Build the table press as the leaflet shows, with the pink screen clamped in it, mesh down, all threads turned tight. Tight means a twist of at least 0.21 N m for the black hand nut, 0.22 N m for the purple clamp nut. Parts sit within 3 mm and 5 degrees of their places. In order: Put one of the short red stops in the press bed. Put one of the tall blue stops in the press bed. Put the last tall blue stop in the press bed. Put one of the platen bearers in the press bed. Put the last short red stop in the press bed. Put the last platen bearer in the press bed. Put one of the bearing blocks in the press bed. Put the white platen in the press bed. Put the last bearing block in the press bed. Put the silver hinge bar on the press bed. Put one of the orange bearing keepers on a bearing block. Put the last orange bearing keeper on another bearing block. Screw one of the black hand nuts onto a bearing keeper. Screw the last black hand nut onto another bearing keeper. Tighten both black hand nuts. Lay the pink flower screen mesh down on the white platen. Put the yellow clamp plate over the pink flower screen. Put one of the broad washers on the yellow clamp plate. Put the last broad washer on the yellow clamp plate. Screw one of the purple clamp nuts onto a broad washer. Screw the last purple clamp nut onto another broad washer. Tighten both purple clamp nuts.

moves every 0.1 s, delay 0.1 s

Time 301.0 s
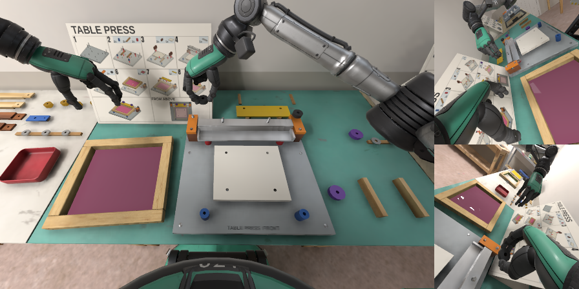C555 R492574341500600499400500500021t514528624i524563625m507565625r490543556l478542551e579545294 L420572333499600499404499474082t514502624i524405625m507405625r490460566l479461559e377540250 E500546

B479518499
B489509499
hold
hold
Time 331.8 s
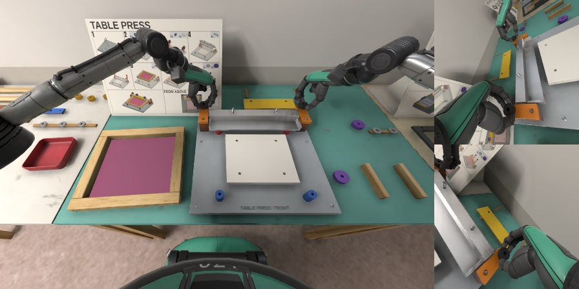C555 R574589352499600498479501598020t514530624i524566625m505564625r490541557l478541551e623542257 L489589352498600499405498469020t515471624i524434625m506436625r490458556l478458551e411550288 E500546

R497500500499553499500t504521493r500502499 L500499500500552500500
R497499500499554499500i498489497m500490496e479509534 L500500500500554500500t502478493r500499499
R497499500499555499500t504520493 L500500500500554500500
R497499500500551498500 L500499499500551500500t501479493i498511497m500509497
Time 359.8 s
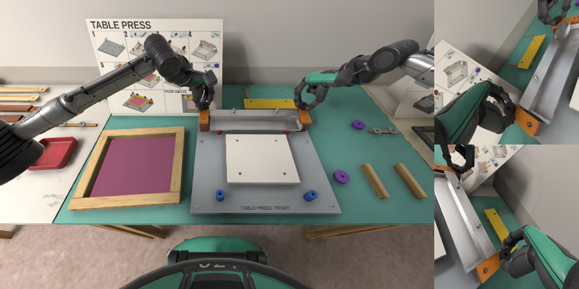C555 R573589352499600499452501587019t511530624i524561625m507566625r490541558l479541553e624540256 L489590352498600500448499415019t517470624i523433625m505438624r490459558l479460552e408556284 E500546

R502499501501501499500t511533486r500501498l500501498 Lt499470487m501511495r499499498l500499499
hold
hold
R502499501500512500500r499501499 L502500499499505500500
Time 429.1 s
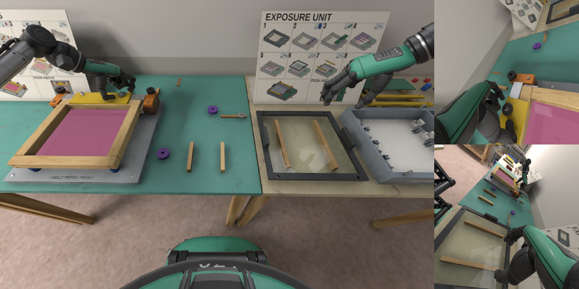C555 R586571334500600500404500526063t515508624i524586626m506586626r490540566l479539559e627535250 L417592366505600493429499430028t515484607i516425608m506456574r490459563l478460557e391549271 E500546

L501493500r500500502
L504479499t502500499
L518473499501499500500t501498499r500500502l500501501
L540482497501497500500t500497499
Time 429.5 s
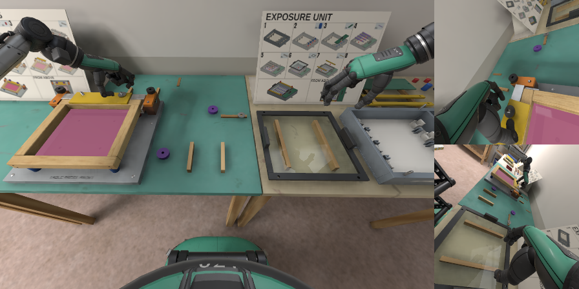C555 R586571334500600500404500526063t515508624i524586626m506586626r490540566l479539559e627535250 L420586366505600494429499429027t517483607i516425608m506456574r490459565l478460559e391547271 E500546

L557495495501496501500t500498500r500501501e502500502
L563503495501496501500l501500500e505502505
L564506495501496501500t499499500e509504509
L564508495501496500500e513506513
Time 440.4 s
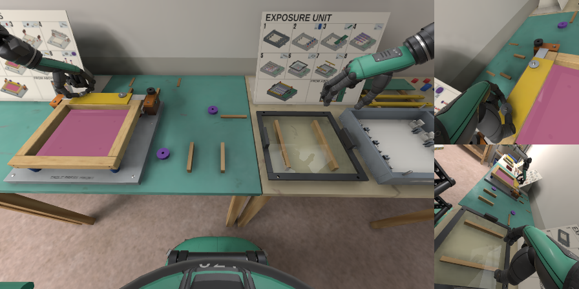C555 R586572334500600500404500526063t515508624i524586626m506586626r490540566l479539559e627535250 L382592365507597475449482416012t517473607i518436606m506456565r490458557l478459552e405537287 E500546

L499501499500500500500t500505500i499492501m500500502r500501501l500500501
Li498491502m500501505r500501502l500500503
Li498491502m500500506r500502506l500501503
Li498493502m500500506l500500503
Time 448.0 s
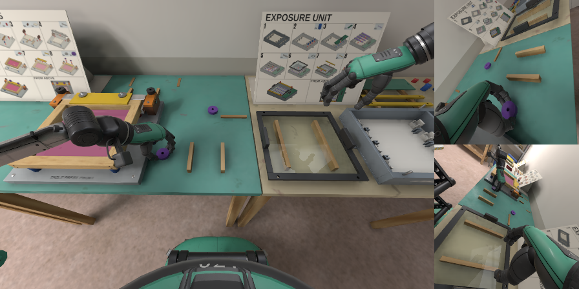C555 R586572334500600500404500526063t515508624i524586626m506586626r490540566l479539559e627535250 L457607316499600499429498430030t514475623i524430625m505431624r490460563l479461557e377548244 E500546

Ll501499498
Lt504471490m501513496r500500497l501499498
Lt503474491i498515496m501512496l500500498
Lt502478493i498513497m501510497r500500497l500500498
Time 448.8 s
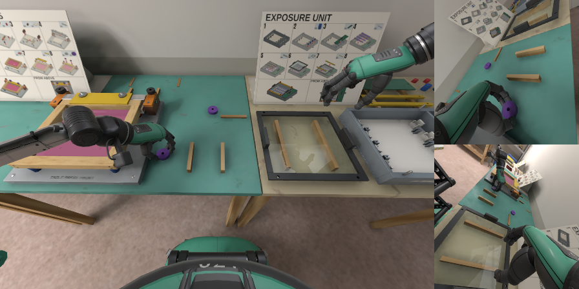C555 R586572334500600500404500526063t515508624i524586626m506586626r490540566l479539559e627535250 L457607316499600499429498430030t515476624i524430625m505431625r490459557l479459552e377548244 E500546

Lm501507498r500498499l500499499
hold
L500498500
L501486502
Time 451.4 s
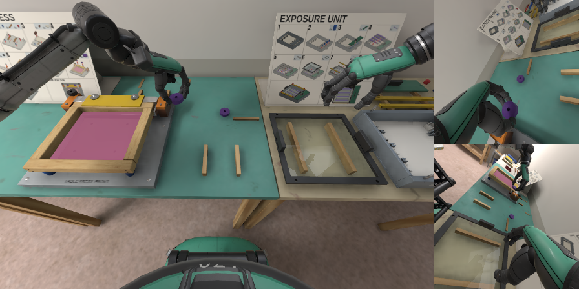C555 R586572334500600500404500526063t515508624i524586626m506586626r490540566l479539559e626535250 L470576345499600499430499429030t515476624i524430625m506431625r490458556l478458551e394552274 E500546

B515561499
B515566499
B515568500
B516568500
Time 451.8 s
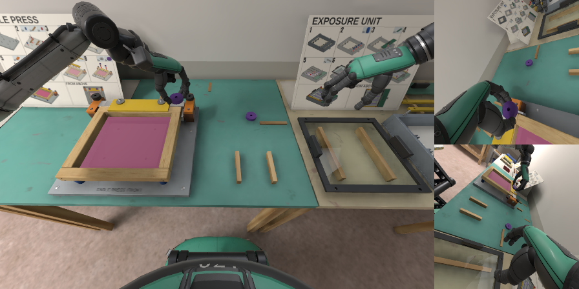C555 R586572334500600500404500526063t515508624i524586626m506586626r490540566l479539559e627535250 L470576345499600499430499429030t515476624i524430625m506431625r490458556l478458551e394552274 E500546

B516567500
B515564499
B513559499
B512553500
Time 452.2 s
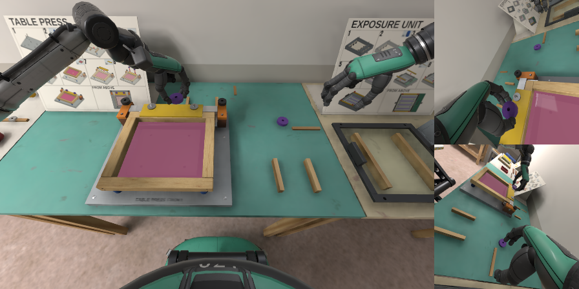C555 R587572334500600500404500526063t515508624i524586626m506586626r490540566l479539559e627535250 L470577345499600499430499429030t515476624i524430625m506431625r490458556l478458551e395552273 E500546

B511546500
B509537500
B506527500
B504516500
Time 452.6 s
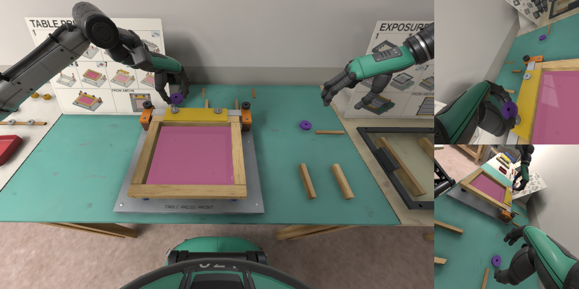C555 R587571334500600500404500526063t515508624i524586626m506586626r490540566l479539559e628535250 L470577345499600499430499429030t515476624i524430625m506431625r490458556l478458551e395552273 E500546

hold
hold
hold
hold
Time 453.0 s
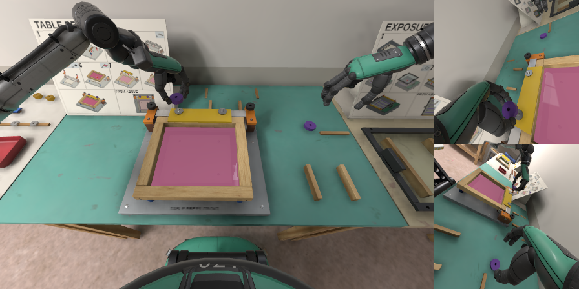C555 R586572334500600500404500526063t515508624i524586626m506586626r490540566l479539559e626535250 L470576345499600499430499429030t515476624i524430625m506431625r490458556l478458551e394552274 E500546

hold
hold
hold
hold
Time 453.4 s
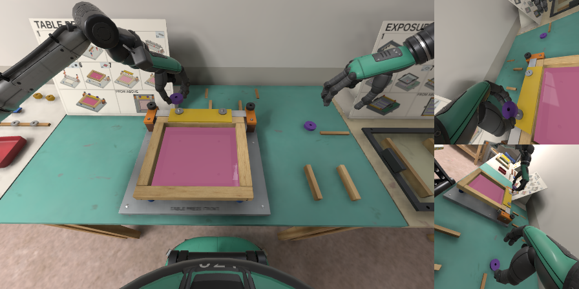C555 R586572334500600500404500526063t515508624i524586626m506586626r490540566l479539559e627535250 L470576345499600499430499429030t515476624i524430625m506431625r490458556l478458551e394552274 E500546

L499509500
L498517500
L498514500
L499505500
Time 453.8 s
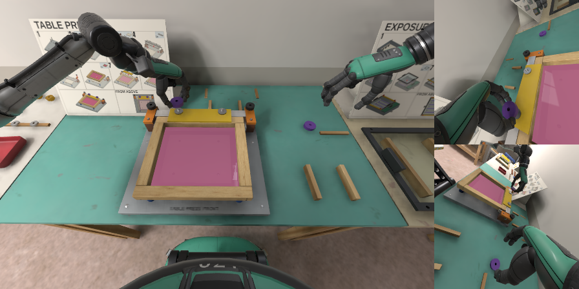C555 R586572334500600500404500526063t515508624i524586626m506586626r490540566l479539559e627535250 L470581345499600499430499429030t515476624i524430625m506431625r490458556l478458551e394553272 E500546

hold
hold
hold
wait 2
L499502500
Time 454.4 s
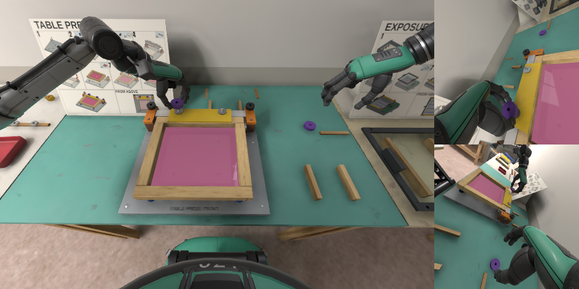C555 R586572334500600500404500526063t515508624i524586626m506586626r490540566l479539559e627535250 L470581345499600499430499429030t515476624i524430625m506431625r490458556l478458551e394553272 E500546

L499506500
L499507500
L499506500
L500505500
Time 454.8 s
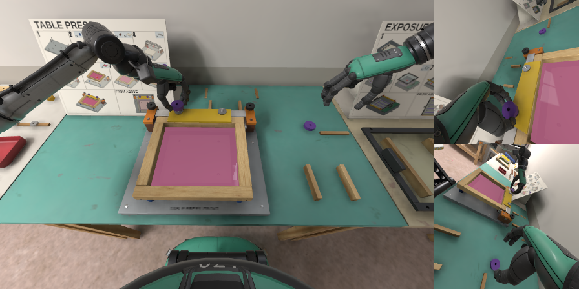C555 R586572334500600500404500526063t515508624i524586626m506586626r490540566l479539559e627535250 L469584345499600499430499429030t515476624i524430625m506431625r490458556l478458551e394554272 E500546

L500505500
hold
hold
Lt504479494
hold
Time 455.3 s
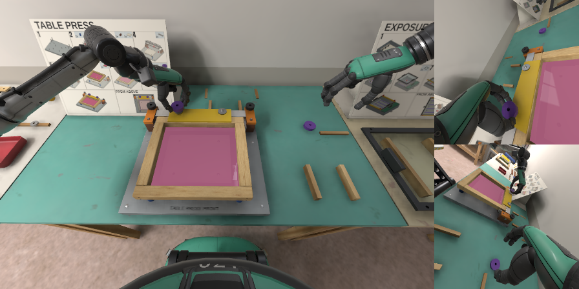C555 R586572334500600500404500526063t515508624i524586626m506586626r490540566l479539559e627535251 L469585346499600499430499429030t515476624i524430625m506431625r490458556l478458551e394555272 E500546

hold
L500497500
L500493500i498511497
L500493500t502479494
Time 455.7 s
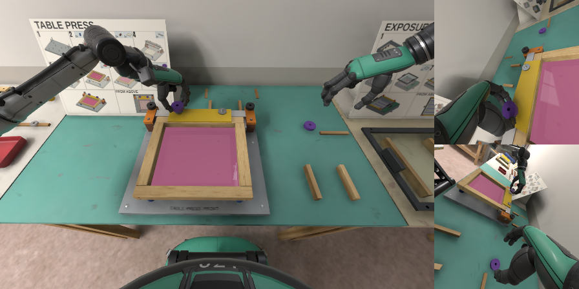C555 R586572334500600500404500526063t515508624i524586626m506586626r490540566l479539559e627535250 L469584345499600499430499429030t516476624i524430625m506431625r490458556l478458551e394554272 E500546

hold
hold
hold
L500499500
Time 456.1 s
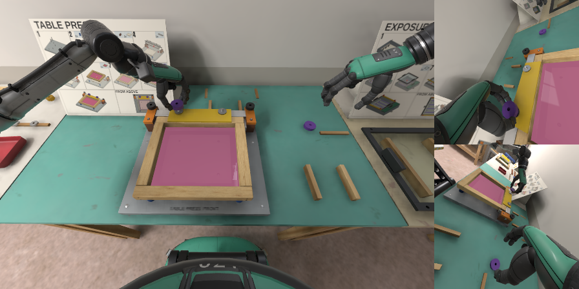C555 R586572334500600500404500526063t515508624i524586626m506586626r490540566l479539559e627535250 L469582345499600499430499429030t516476624i524430625m506431625r490458556l478458551e394554272 E500546

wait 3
L500503501
L499506501
L499507501
L499506501
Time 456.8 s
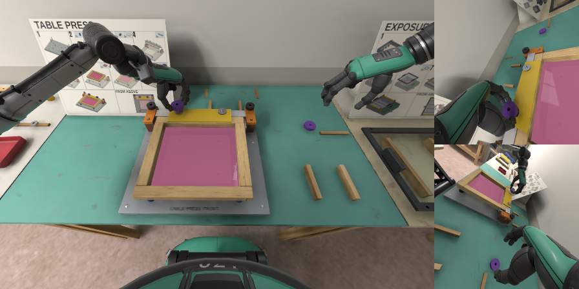C555 R586572334500600500404500526063t515508624i524586626m506586626r490540566l479539559e627535250 L469584346499600499430499429030t516476624i524430625m506431625r490458556l478458551e394555272 E500546

L500504500
Lt501478493i498512497
hold
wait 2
L500500500499511500500
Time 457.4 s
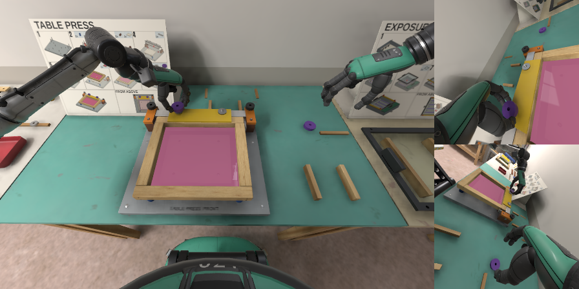C555 R586572334500600500404500526063t515508624i524586626m506586626r490540566l479539559e627535250 L469585346499600499430499429030t516475624i524430625m506431625r490458556l478458551e394555272 E500546

L500500500499524500500m500510497
L500500500500535500500i498513497
L500500499500542500500t501478494
L500500499500546500500
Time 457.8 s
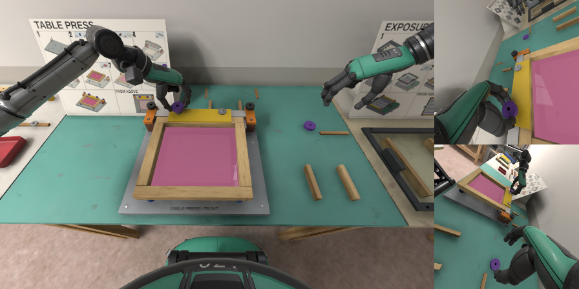C555 R586572334500600500404500526063t515508624i524586626m506586626r490540566l479539559e627535250 L469585346499600499409499460030t516475624i524429625m506431625r490458556l478458551e398555276 E500546

L500499499500548500500
L500499499500548500500t501480494i499512497m500510497
L500499499500548500500
L500499499500547500500t502481495m500509497
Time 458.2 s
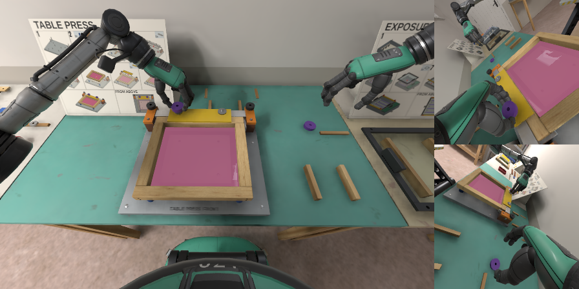C555 R586572334500600500404500526063t515508624i524586626m506586626r490540566l479539559e627535250 L470585345499600499404500527030t514475624i524430625m506430625r490458556l478458551e411554286 E500546

L500499499500544501500t502488497i499508498m500506498r500499499
L500499499500528501500
L499499499500511501500t502488497e508492506
Lt502487497
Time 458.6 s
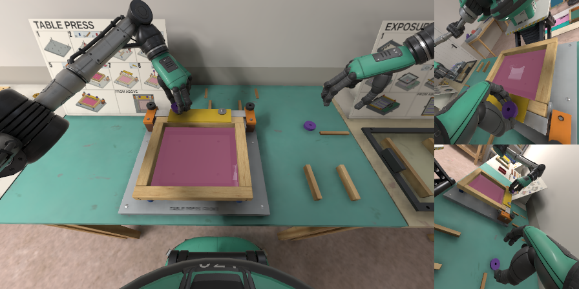C555 R586572334500600500404500526063t515508624i524586626m506586626r490540566l479539559e626535250 L470585345499600499429500570031t514476624i524430625m506430625r490457556l478458551e420550292 E500546

L499499500500500500500t502482495i498509498m500508497
L499499500t503479494i498511498m500510497
Lt504476493i498513497m500511496
Rt500503500i500498500m500497500 Lt503482495i499510498m500508497
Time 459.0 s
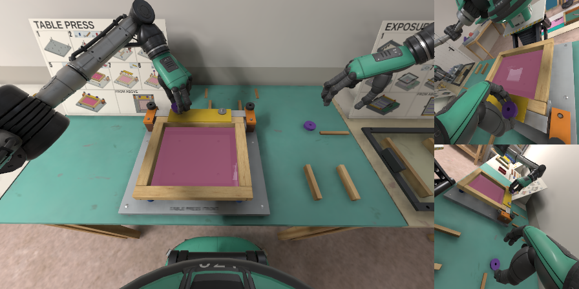C555 R586572334500600500404500526062t515508624i524586626m506585626r490540566l479539559e626535250 L470585345499600499429500571030t514475624i524430625m506430625r490457556l478458551e421549293 E500546

Ri500499500m500498499 Lt501494499i500503499m500503499
Rt501513500i500495500m500493499r500500498l500500499 Lt500501500i500499500m500499500
Rt500502500i500497500m500499500r500501500l500500501 Lt500502500i500499500m500499500
Rt500509499i500496499m500495499r500500499l500500499 Lt500502500i500498500m500498500
Rt499495500i500500499m500502500r500500501l500500501 Lt500502500i500498500m500498500
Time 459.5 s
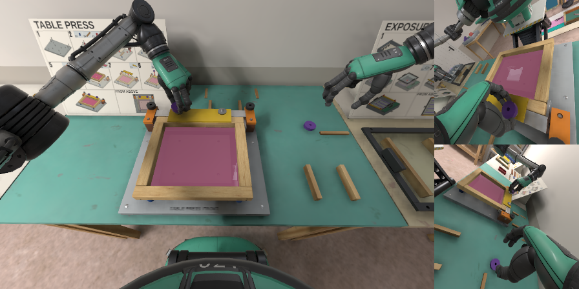C555 R586572334500600500404500526051t515515624i524581626m506581625r490540565l479539559e627535250 L470585345499600499429500570035t513478624i524428625m506428625r490457556l478458551e421549293 E500546

Ri500501500 Lt500505500i500495500m500494500r500501501l500501501
Lt501505500m500494500r500501502
Li499497500r500502506l501502505
Lm500499500r500501504l500501503
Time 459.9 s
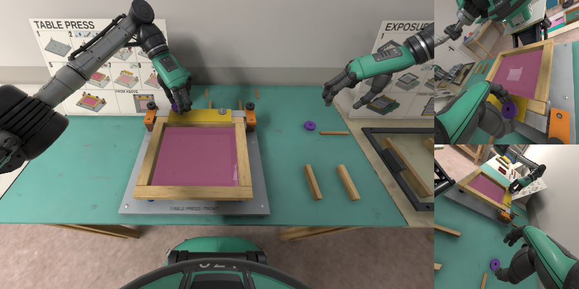C555 R586572334500600500404500526056t514512625i524583625m506582625r490540566l478539560e627535250 L470585345499600499429500570045t514482624i524423625m506422625r490458558l478459552e421549293 E500546

Lr500503505l501502506
Lr500502504
Lt501501501l501501504
Lr500500502
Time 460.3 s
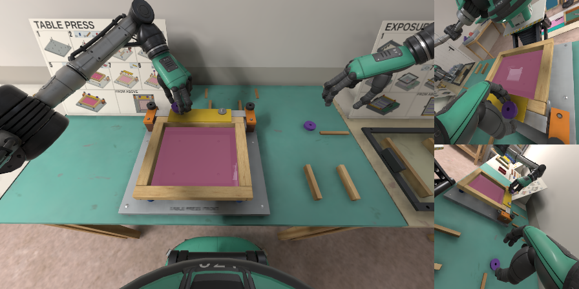C555 R586572334500600500404500526056t514511625i524583626m506582625r490540566l478539560e627535250 L470585345499600499429500570045t514483624i523423625m506422625r490461564l479461558e421549293 E500546

R500502501 L499497499
R500515509 L496484498500498500500r500499501l500500501e492490499
R499531519 L489472497500493500500r500499501e483484496
R499544526 L473475494500484500500e466491486
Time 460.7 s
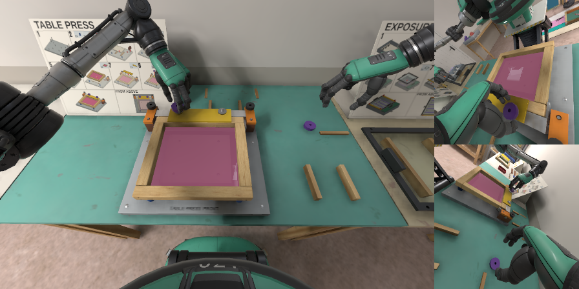C555 R586578338500600500404500526056t514511625i524583626m506582625r490540566l478539560e625537254 L468579345499600499426500567046t515484625i523423625m506422625r490460565l479461560e417546292 E500546

R499549528 L458486491500475500500e452501473
R498544519 L450494488500470500500r500500501e448505464
R499533509 L449495487500470500500e451501460
R501517502 L450496487500470500500
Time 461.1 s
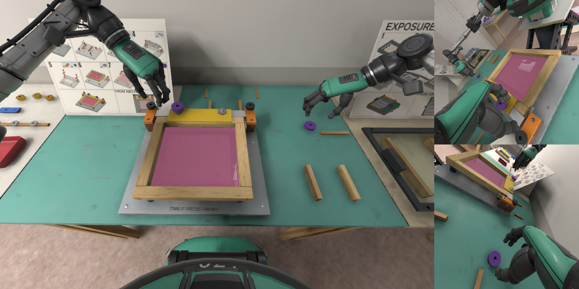C555 R586596346500600499404500526056t514511625i524583626m506582625r490540566l478539560e621543261 L449575340499600500406499534046t515484625i523423625m506422625r490460566l479461560e397546278 E500546

R501507499 L451497487500470500500
L452496488500470500500
L453496489500471500500
L460497490500476500500
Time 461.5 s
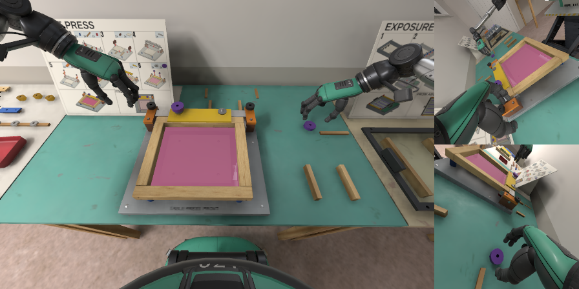C555 R586598346500600500404500526056t514511625i524583626m506582625r490540566l478539560e621543261 L429573335499600500400499491046t515484625i523423625m506422625r490460566l479461560e382543259 E500546

L470498492500482500500
L484498496500490500500
R500500500
hold
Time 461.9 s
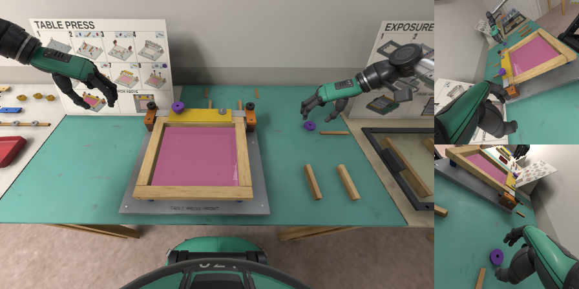C555 R586598346500600500404500526056t514511625i524583626m506582625r490540566l478539560e621543261 L420572333499600500404499474046t515484625i523423625m506422625r490460566l479461560e378541252 E500546

hold
hold
hold
hold
R500509500 L500500500
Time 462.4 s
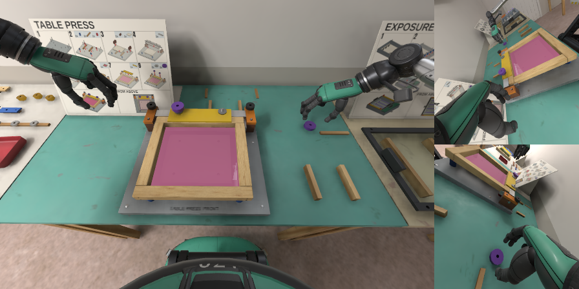C555 R586598346500600500404500526056t514511625i524583626m506582625r490540566l478539560e621543261 L420572333499600499403499474046t515484625i523423625m506422625r490460566l479461560e378541252 E500546

R499518500
R499523500
R500520500
R500513499
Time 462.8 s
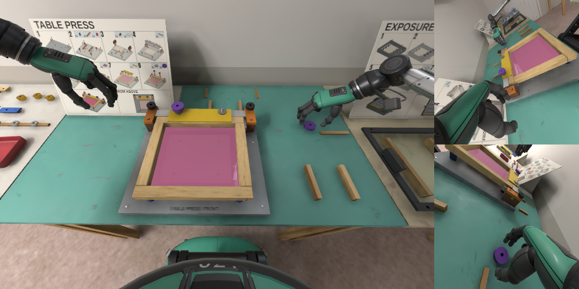C555 R586606346500600500404500526056t514511625i524583626m506582625r490540566l478539560e620546261 L420573333499600499403499474046t515484625i523423625m506422625r490460566l479461560e378541252 E500546

hold
hold
hold
Rt501506500i500495500m500495500
Rt501512500i500489500m500489500
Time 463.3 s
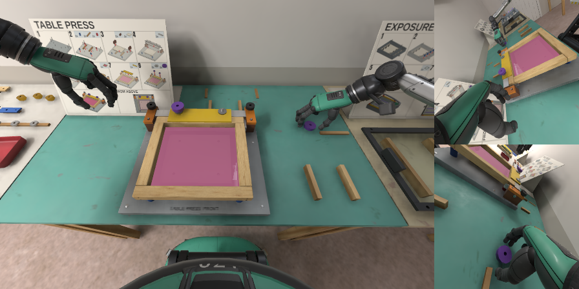C555 R586607346500600500404500526055t515512625i524582626m506582625r490540566l478539560e620546261 L420573333499600499403499474046t515484625i523423625m506422625r490460566l479461560e378541252 E500546

Rt500512500i500488500m500488500
Rt500507500i500492500m500492500
Rt500508498i500496499m500497499r500500499l501500499
Rt502520494i499491497m500492497r500500497l501500497
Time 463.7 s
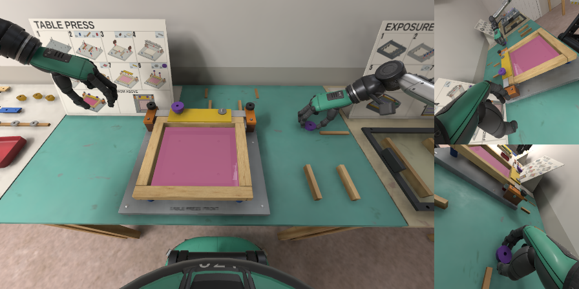C555 R586607346500600500404500526034t515522625i524571626m506571625r490540566l479539560e620546261 L420573333499600499403499474046t515484625i523423625m506422625r490460566l479461560e378541252 E500546

Rt503531489i498485496m500486495
Rt503531490i498484496m500485495r500500497
Rt503530489i498482495m500484494r500500497l501500497
hold
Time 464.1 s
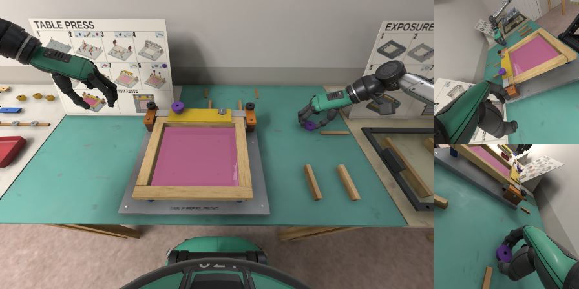C555 R586607346500600500404500526030t516525624i524571625m506570624r490540562l479539556e620546261 L420573333499600499403499474046t515484625i523423625m506422625r490460566l479461560e378541252 E500546

Rt502528490i498483496m499486495r500500497
Rt502526492i498485496m499487496r500500497l500500498
Rt502524492m500488496l500500498
Rt502522494i498487497m500490497r500501497l500500498
Rt501520494i498488497m500491497l500501498
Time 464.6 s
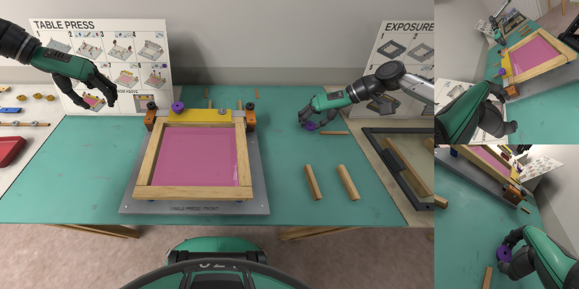C555 R586607346500600500404500526030t515525624i524571625m506570625r490540558l479539553e620546261 L420573333499600499403499474046t515484625i523423625m506422625r490460566l479461560e378541252 E500546

Rt501518495i498489497
Rt501517496i498490498m500492498r499501499
Rl500501499
Rt501519495i499489498r499502499
hold
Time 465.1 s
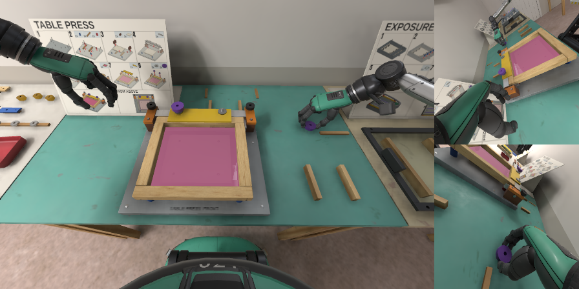C555 R586607346500600500404500526031t515524624i523570625m506570625r490542556l478541551e620546261 L420573333499600499403499474046t515484625i523423625m506422625r490460566l479461560e378541252 E500546

R500492500
R500478500t502518495i499490497m500492497l500501500
R497465500
R491458499t502517495
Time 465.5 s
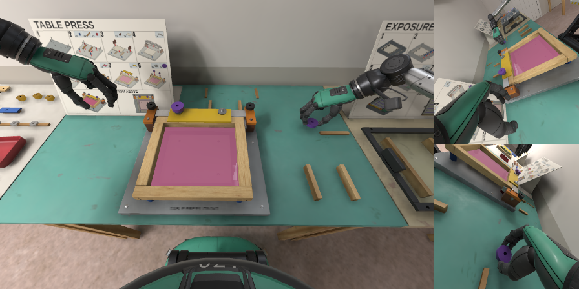C555 R585599346500600500404500526031t515524624i524570625m506570625r490543556l478542551e621544261 L420573333499600499403499474046t515484625i523423625m506422625r490460566l479461560e378541252 E500546

R477460499t502518495
R460470500t502520494i498489497m500491497e497491508
R446480500t502523493i498488497
R440486499t502524493m500490497
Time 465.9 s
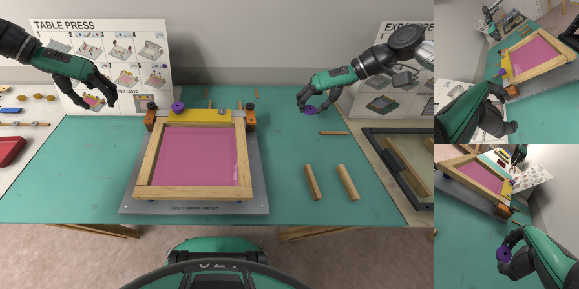C555 R571586346500600500404500526030t515524624i524570625m506569625r490543556l478542551e620541264 L420573334499600500403499474046t515484625i523423625m506422625r490460566l479461560e378541252 E500546

R438489498
R438490499i498487497
R438490499t502523493e482498525
R438490499i498488497
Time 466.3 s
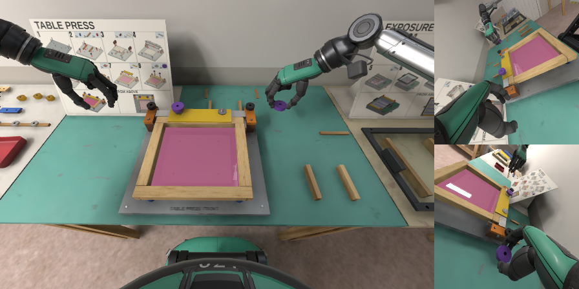C555 R544582345500600500404500526030t515524624i524570625m506569625r490543556l478542551e614541273 L420573333499600499403499474046t515484625i523423625m506422625r490460566l479461560e378541252 E500546

R439489499t502522493
R438490498
R440490499t501521494i499488497m500491497e470496527
R444492499e469495525
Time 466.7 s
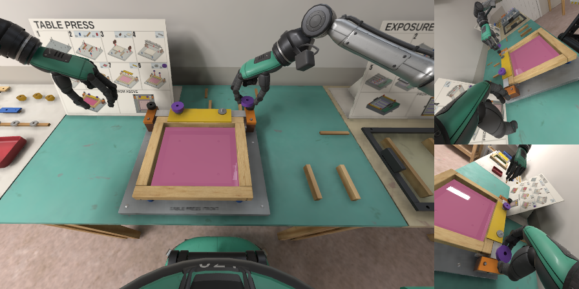C555 R519578345500600500404500526030t515525624i523570625m506569625r490543556l478542551e602540284 L420573333499600499403499474046t515484625i523423625m506422625r490460566l479461560e378541252 E500546

R457498499e475497518
R474510499
R489513499
R497508500t502520494
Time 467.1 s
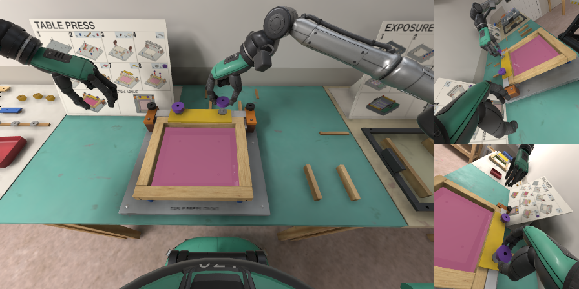C555 R506580345500600500404500527030t515525624i524570625m506570625r490543556l478542551e595541289 L420573334499600499403499474046t515484625i523423625m506422625r490460566l479461560e378541252 E500546

hold
hold
hold
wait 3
R502504501
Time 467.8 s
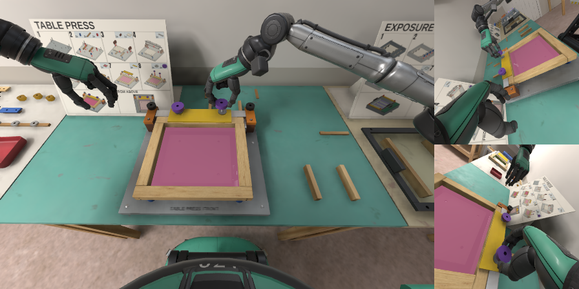C555 R506581345500600500404500527030t515524624i524570625m506569625r490543556l478542551e595541289 L420573334499600499403499474046t515484625i523423625m506422625r490460566l479461560e378541252 E500546

R503507502501500501500
R503508502
R502506501
R500505500
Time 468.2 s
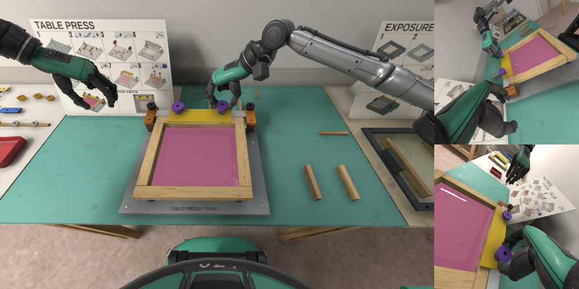C555 R507584345499600501404499527030t515524624i524570625m506569625r490543556l478542551e595543288 L420573334499600499403499474046t515484625i523423625m506422625r490460566l479461560e378541252 E500546

R500505500
hold
hold
hold
